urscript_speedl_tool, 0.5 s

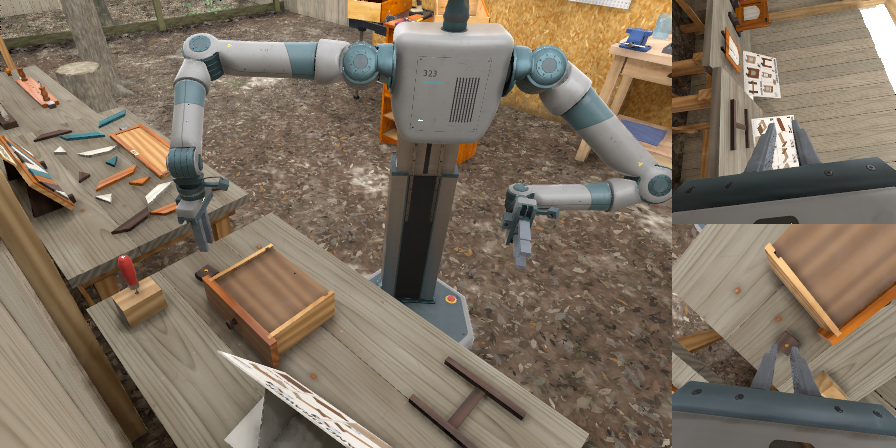R -367 786 910, 1 100 0, -11 0 -99, 25. L 445 697 753, -29 0 -96, 0 -100 0, 30. Base. Camera 911, 0 62 79, 100 0 0

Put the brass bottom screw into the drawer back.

speedl(in_tool([-0.021, 0.012, 0.119, 0.00, 0.00, 0.00]), a=5) # right
rq_move(206) # right
speedl(in_tool([0.000, 0.000, 0.000, 0.00, 0.00, 0.00]), a=5) # left
rq_move(196) # left
set_base([0.000, 0.000, 0.000])
